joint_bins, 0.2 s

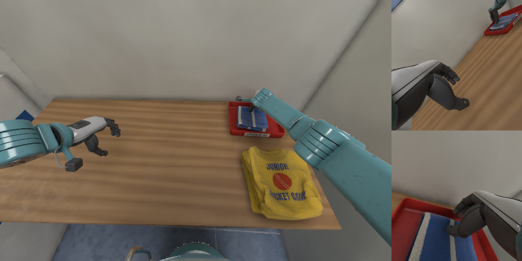R joints 68 12 -61 27 12 -39 74, 741 -289 49, 28 0 -96, 82 -52 24, 34, tips 15 22 124, 21 71 125, 4 71 125. L joints 44 80 -53 139 38 -54 55, 423 266 182, 16 -5 -99, -95 26 -17, 52, tips 15 -13 124, 21 -80 126, 4 -81 125. Torso joints 329. Base. Head 0 50. Camera 138 0 580, 64 0 -77, 0 -100 0

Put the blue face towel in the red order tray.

127 133 129 139 129 121 127 90 128 128 128 128 128 128 128 128 128 128 128 128 128 128 128 128 139 128 128 128 128 128 128 128 128 128 128 128 128 128 128 128
